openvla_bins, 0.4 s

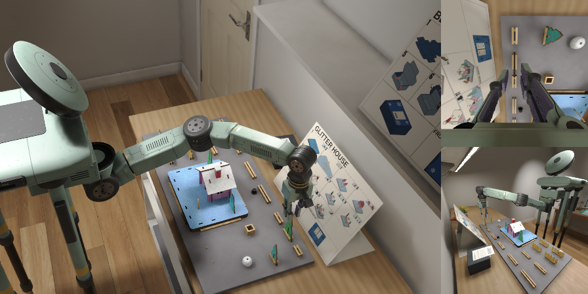R 240 220 1636, -2 74 67, -93 23 -27, 24. Base. Camera 1405, 2 -74 -67

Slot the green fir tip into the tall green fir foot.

128 133 132 128 128 128 0 128 128 128
